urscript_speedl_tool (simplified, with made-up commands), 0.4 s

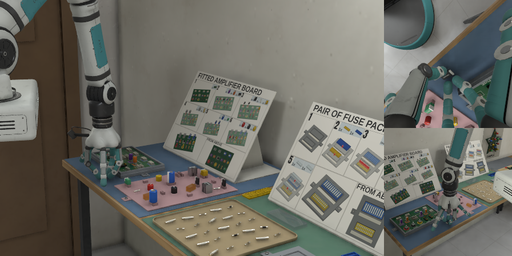R -262 632 1741, 0 100 0, 90 0 43, 18, tips 0 -17 147, 113 -36 129, 10 14 147, -10 14 147, -110 -36 132. Base. Camera 650, 0 27 96, 100 0 0

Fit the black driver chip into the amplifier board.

speedl(in_tool([-0.003, -0.012, -0.022, 0.00, 0.00, 0.00]), a=5)
rq_move(221)
set_thumb([0.000, -0.006, 0.000])
set_index([0.000, 0.000, 0.000])
set_middle([0.004, 0.005, 0.000])
set_ring([-0.002, 0.005, 0.000])
set_little([0.000, 0.000, 0.000])
set_base([0.000, 0.000, 0.000])
